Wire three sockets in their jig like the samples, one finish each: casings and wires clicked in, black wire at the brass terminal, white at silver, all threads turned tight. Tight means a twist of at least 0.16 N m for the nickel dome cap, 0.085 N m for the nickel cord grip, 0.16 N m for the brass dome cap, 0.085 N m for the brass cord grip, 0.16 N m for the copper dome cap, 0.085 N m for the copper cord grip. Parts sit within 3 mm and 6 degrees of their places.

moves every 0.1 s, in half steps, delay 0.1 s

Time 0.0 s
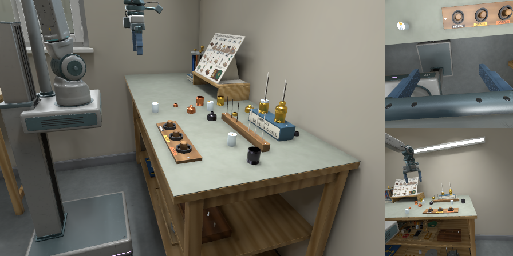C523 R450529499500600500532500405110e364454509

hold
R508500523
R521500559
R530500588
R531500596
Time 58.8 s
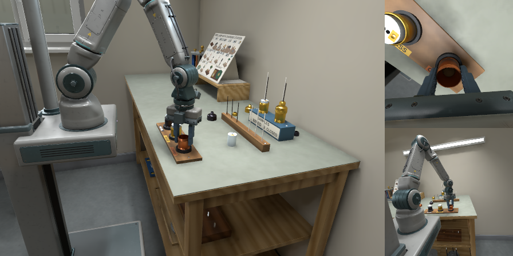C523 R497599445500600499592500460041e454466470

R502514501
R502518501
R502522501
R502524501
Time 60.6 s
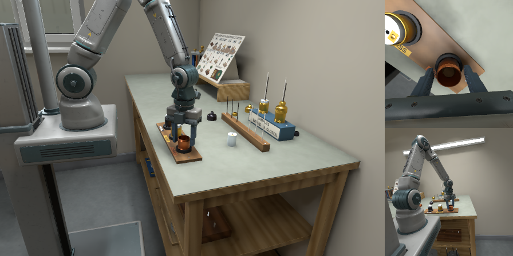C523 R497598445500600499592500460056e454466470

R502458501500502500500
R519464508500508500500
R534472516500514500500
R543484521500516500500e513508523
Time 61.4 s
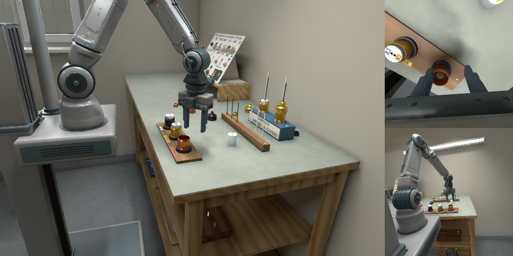C523 R508587450500600500584500446056e452465475

R610496549500544500500
R611496550500546500500
R604500547501544498500e557558542
R579516535501532498500
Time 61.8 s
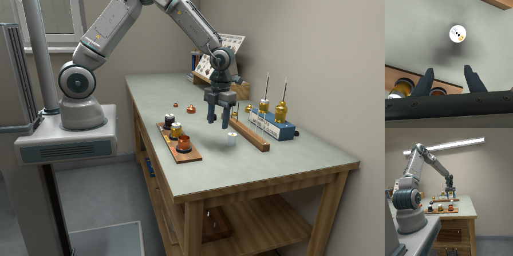C523 R527586457499600500567500426056e463475483

R550530520501520498500
R520524509
R506510501
hold
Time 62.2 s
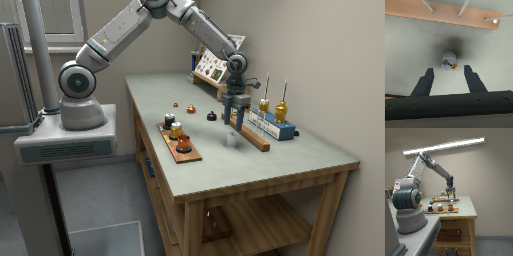C523 R542590463500600500551500414056e472484488

hold
R500500500
R500514500500502500490
R501540498
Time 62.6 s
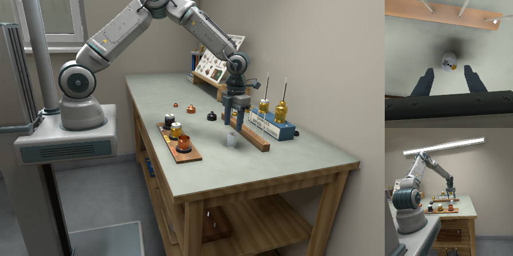C523 R542591463500600500551500414056e472484487

R502552496
R502542496
R500522500
hold
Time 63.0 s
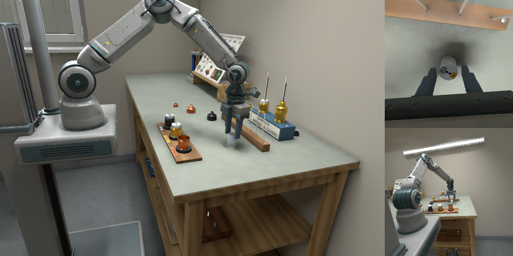C523 R542599463500600500550500413046e475487487

hold
hold
R500500500500500500477
hold
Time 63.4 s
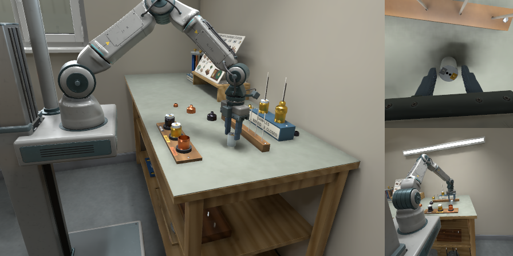C523 R542600463500600500550500414041e475488487

hold
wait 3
R500470500
R498442499500498500500
R486430492500494500500
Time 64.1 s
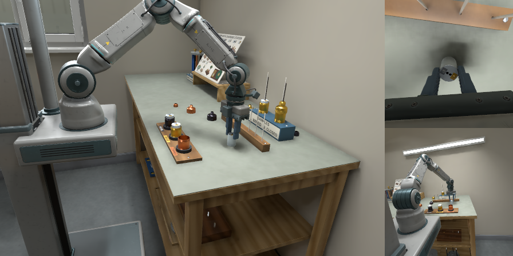C523 R542598463500600500550500413033e475487487

R470440488500492500500e462460495
R463454485500490500500
R458462482500490500500
R440460472499484502500
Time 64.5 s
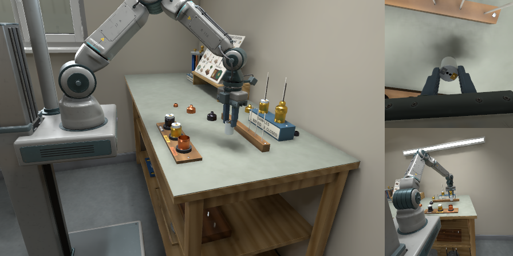C523 R537586461501600500554500416033e467479486

R420452464499478502500
R398452457500474500500
R387464453500472500500
R384492449500470500500
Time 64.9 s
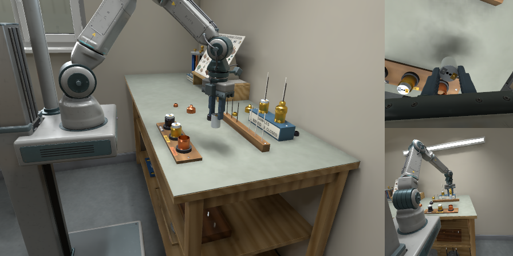C523 R522577455500600500566500424033e454468480

R388516451499470502500e438466463
R413536463499476502500e469484477
R444542477499486502500
R474530489500494500500
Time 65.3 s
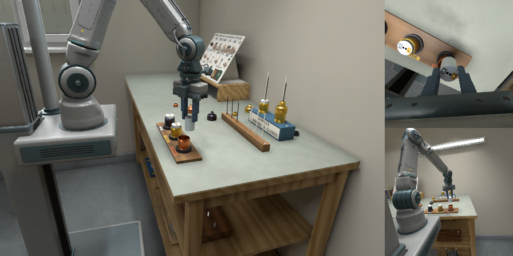C523 R502578447500600500578500437033e441460473

R493512496500498500500
hold
hold
hold
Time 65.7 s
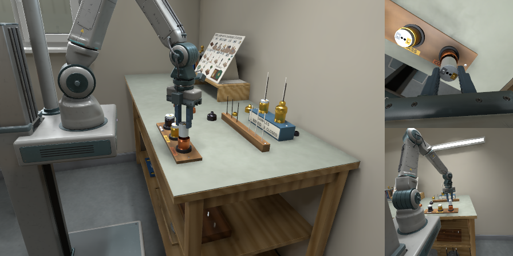C523 R497582445500600500581500441033e442460472

R500502500
R500506500500502500500
R500510500
R500510500500502500500
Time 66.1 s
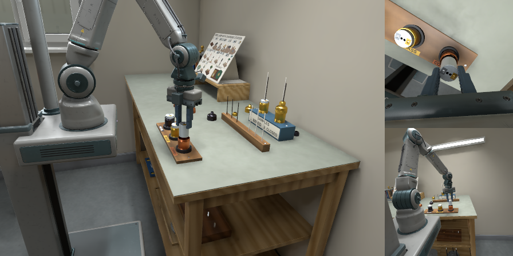C523 R497583445500600500580500441033e442460472

R500510500
R502512501
R502512501
R500510500
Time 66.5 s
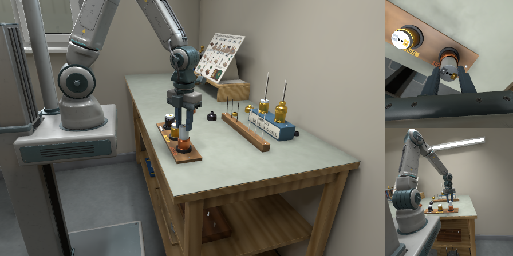C523 R497585445500600500580500440033e444461472

R498510499
R500512500
R500512500
R500510500
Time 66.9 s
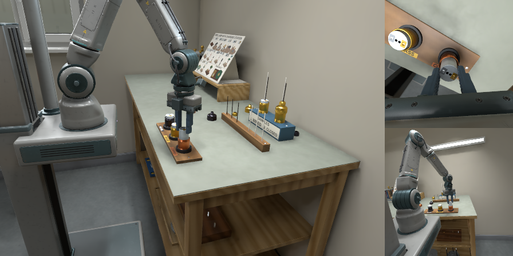C523 R497587445500600500580500440033e446462472

R500510500
R500510500
R500512500
R500512500
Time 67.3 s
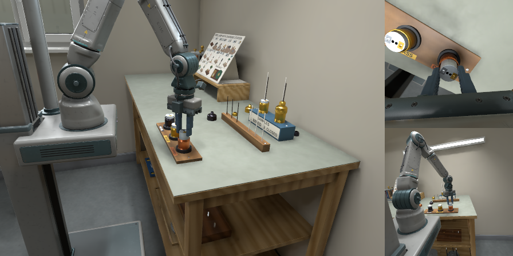C523 R497590445500600500580500440033e448463472

R500512500
R500510500
R500510500
R500510500
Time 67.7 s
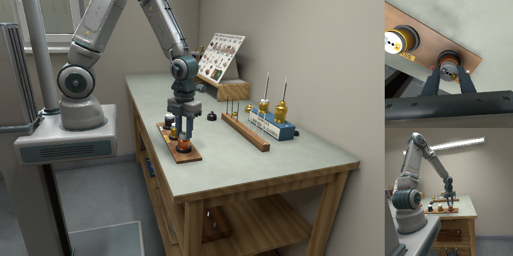C523 R497592445500600500580500440033e450464472

R500508500
hold
R500500500
hold
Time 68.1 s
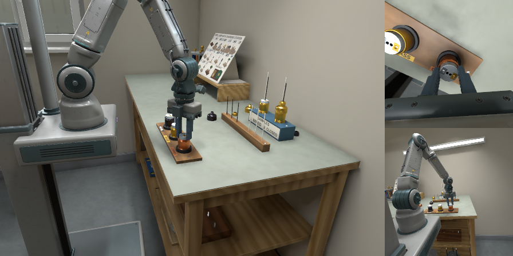C523 R497593445500600500580500440033e451464472

hold
hold
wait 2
R500500500500500500515
hold
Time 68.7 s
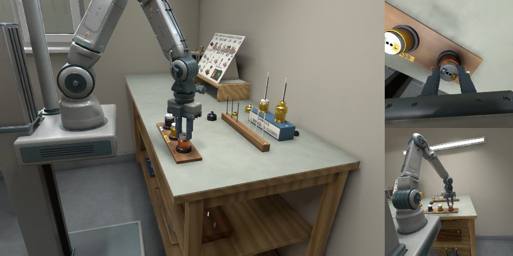C523 R497593445500600500580500440035e450464472

hold
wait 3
R500484500
R501470503
R510462519500504500500
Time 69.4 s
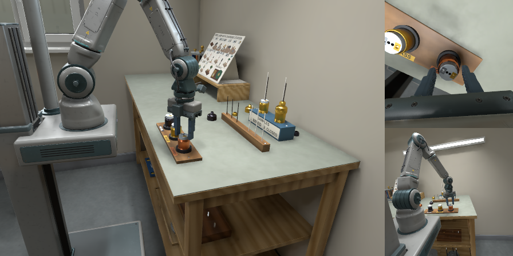C523 R497592445500600500580500440048e450464472

R519466537500508500500
R526476548500510500500
R527486551500510500500
R537488570500514500500
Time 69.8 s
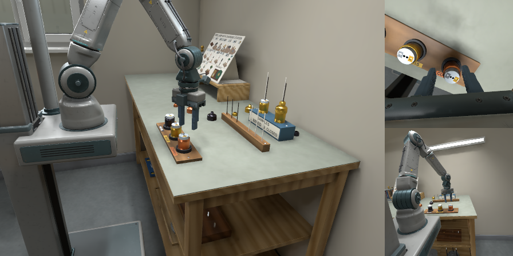C523 R501585453500600500577500436048e445462475

R549486594502520501500
R561482612502522501500
R563480615500524500478e515526565
R564480618500524500500e515530569
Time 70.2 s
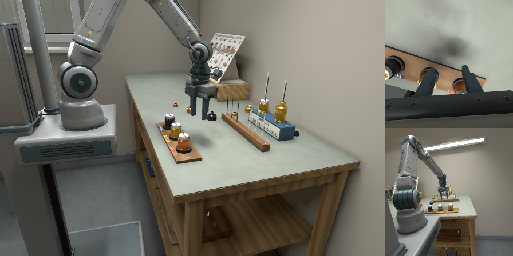C523 R510583468500600500569500427048e447464483

R563480620500524500500
R564480618500524500500
R565480616500526500500
R564480618502526501500
